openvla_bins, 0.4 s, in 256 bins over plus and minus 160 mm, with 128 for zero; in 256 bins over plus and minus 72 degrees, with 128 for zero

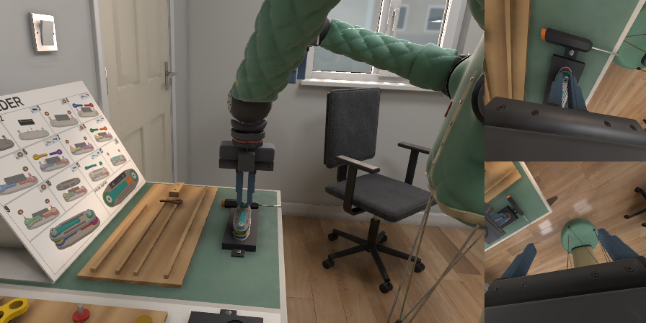R 139 -217 893, -4 95 32, 34 -29 89, 110. L 5 79 755, -5 95 32, 100 5 -2, 10. Base. Camera 1190, 4 -95 -32

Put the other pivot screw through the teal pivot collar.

128 128 128 128 128 128 255 130 129 126 128 128 128 0 128 128 128
